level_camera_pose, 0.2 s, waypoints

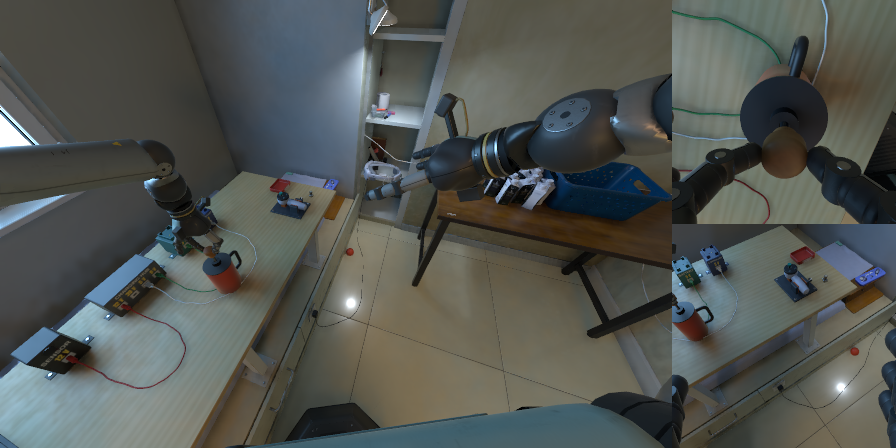R 123 242 359, -51 63 59, 76 0 65, 126, tips 0 -75 145, 23 74 147, 0 74 147, -23 74 147. L -388 537 424, 0 100 0, 98 0 -18, 28, tips 0 24 144, 23 -78 145, 0 -22 146, -23 -79 145. Base. Camera 741, 0 71 70, 100 0 0
R531561340449563559576500565126t500500500i500500500m500500500r500500500 L403634356500600500598500482028t500500500i500500500m500500500r500500500 B500500500

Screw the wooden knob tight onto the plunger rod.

L403634356500600501599499517031t500503499m500498499
